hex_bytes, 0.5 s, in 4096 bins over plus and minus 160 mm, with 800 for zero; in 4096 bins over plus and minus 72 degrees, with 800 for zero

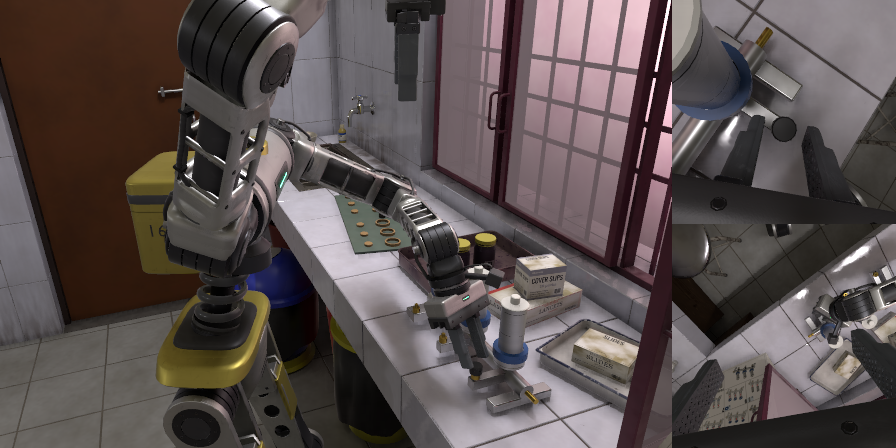R 81 110 689, 0 100 0, 6 0 100, 110. L 219 598 779, 28 90 -33, -76 0 -65, 34. Base. Camera 1506, -1 40 92, 100 4 0

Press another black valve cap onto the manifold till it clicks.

8008008008008008000008607002DA800800800B1C800800800
